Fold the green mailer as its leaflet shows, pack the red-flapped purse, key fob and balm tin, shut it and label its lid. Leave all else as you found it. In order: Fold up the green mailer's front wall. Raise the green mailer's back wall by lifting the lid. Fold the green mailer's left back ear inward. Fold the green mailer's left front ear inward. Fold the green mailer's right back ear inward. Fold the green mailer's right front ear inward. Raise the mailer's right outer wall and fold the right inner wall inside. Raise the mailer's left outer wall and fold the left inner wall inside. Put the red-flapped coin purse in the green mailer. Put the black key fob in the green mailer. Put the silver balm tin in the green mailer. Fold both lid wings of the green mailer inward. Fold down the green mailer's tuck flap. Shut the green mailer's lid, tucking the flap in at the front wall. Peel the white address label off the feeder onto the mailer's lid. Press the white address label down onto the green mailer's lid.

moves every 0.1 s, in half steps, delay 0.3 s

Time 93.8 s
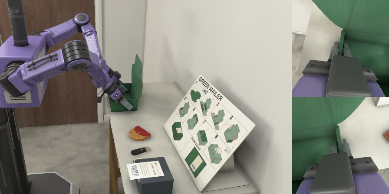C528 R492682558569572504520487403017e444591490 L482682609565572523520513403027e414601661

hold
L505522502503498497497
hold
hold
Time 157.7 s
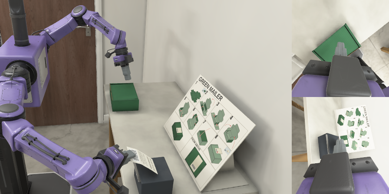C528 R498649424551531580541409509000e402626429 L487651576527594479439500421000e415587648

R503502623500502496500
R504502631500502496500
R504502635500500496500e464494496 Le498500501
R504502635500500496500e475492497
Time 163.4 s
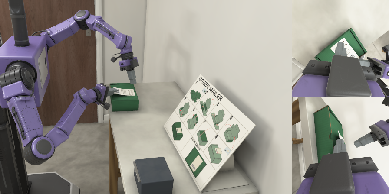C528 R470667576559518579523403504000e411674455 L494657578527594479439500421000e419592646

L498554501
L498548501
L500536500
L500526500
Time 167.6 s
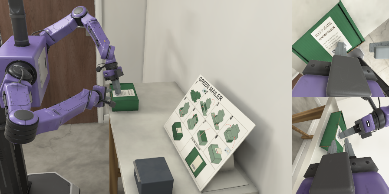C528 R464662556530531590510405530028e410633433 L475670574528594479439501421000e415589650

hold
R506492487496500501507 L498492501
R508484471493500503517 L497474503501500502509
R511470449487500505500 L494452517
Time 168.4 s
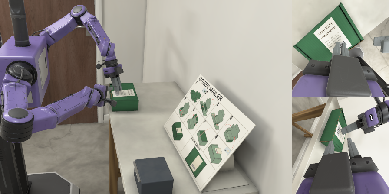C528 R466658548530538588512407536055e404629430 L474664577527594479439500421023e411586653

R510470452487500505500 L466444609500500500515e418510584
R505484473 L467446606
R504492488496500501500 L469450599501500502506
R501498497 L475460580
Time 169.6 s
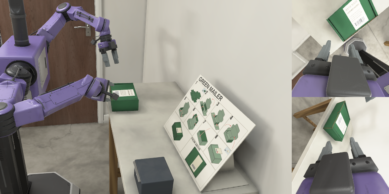C528 R468650535528550582516413547060e396624428 L463644610527594479439500421060e385589678

hold
hold
hold
hold
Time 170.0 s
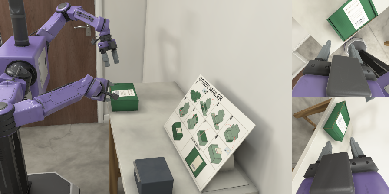C528 R468650535528550582516413547060e397624428 L463644610527594479439500421060e385589678

hold
hold
hold
hold
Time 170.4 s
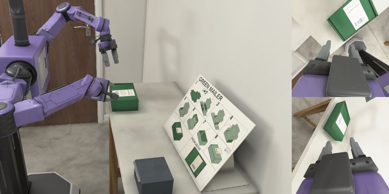C528 R468650535528550582516413547060e397624428 L463644610527594479439500421060e385589678

done
